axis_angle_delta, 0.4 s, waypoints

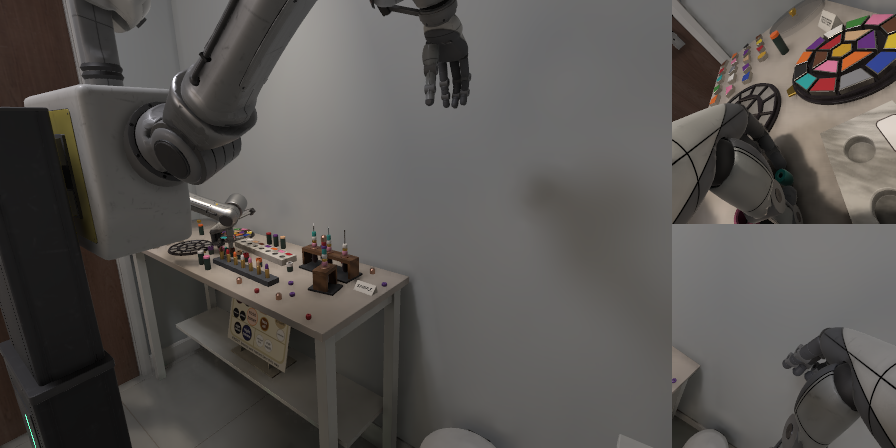R 499 -454 1338, 0 0 -100, 100 0 0, 104, tips 9 -10 133, 25 112 135, 7 113 135, -11 113 131. L 560 462 803, 1 0 -100, 10 -99 0, 9, tips 17 -32 122, 18 -69 123, 7 -47 80, -11 -43 72. Base. Camera -230 -766 1298, 75 60 -27, 62 -78 -2

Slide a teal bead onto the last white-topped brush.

right position: 0.0 0.0 0.0; rotation: -0.93 0.31 -0.22 0.1
left position: -0.1 -0.1 -0.3; rotation: -0.28 0.77 -0.57 0.2; gripper: 0.2; thumb: 0.1 -0.7 0.0; index: 0.0 0.4 0.1; middle: 0.0 0.0 0.0; ring: 0.0 0.0 -0.1
base: 0.0 0.0 0.0
